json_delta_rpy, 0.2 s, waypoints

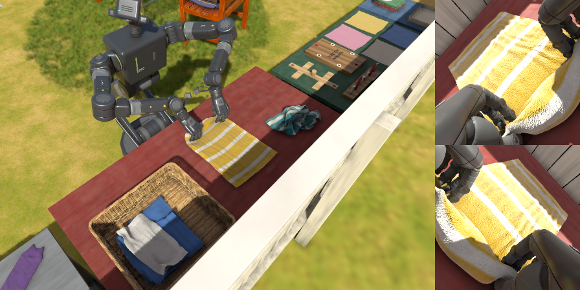R 554 -79 805, -10 0 -100, 96 28 -10, 5, tips 17 34 124, 22 53 126, 4 54 125, -13 49 122, -28 50 110. L 559 86 804, -10 0 -99, -96 27 10, 8, tips 19 -32 124, 26 -55 125, 4 -55 124, -13 -52 122, -28 -52 109. Base. Camera 1288 -697 1951, -42 45 -79, 72 69 2

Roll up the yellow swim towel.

{"right": {"position": {"x": 3.0, "y": -0.7, "z": 5.1}, "rotation": {"roll": 0.0, "pitch": 8.0, "yaw": 0.0}, "grip": 0.00, "thumb": {"thumb_x": 2.6, "thumb_y": 37.1, "thumb_z": -18.0}, "index": {"index_x": -3.0, "index_y": -20.7, "index_z": -10.0}, "middle": {"middle_x": 0.0, "middle_y": -12.0, "middle_z": -5.0}, "ring": {"ring_x": 0.0, "ring_y": -1.7, "ring_z": -0.1}, "little": {"little_x": 0.2, "little_y": -0.4, "little_z": 0.0}}, "left": {"position": {"x": 3.2, "y": 0.7, "z": 5.1}, "rotation": {"roll": 0.0, "pitch": 8.0, "yaw": 0.0}, "grip": 0.00, "thumb": {"thumb_x": 1.0, "thumb_y": -37.0, "thumb_z": -18.0}, "index": {"index_x": -6.1, "index_y": 19.8, "index_z": -8.9}, "middle": {"middle_x": 1.3, "middle_y": 9.3, "middle_z": -3.9}, "ring": {"ring_x": 1.1, "ring_y": 2.7, "ring_z": -0.3}, "little": {"little_x": 0.0, "little_y": 2.0, "little_z": 0.0}}, "base": {"forward": 0.1, "left": 0.0, "turn_left": 0.0}}
